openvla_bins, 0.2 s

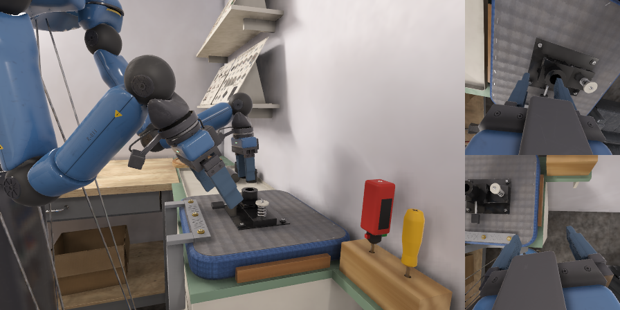R -23 65 486, 46 80 38, 46 15 -87, 94. L 44 64 846, 9 98 15, 37 11 -92, 52. Base. Camera 368, 1 -98 -17

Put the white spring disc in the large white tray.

128 128 128 128 128 128 255 138 132 92 130 132 139 141 128 128 128
